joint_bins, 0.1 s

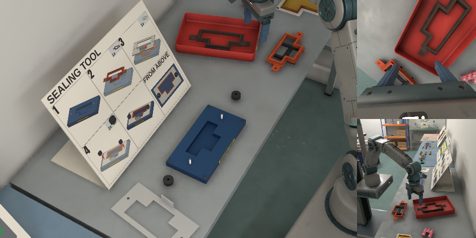R joints 41 40 15 73 -10 68 -87, 573 -328 76, 0 1 -100, 87 -48 0, 87. Torso joints 380. Base. Camera -48 834 1194, 41 -50 -76, -80 -60 -3

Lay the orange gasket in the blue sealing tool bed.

139 122 133 140 124 122 99 201 128 128 128 128
